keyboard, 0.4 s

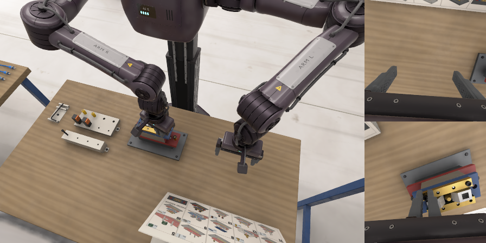R -101 706 353, 0 100 0, -84 0 54, 9. L 160 685 249, 0 100 0, -95 0 31, 110. Base. Camera 857, -2 87 49, 100 3 0

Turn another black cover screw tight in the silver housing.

R> e2 z15
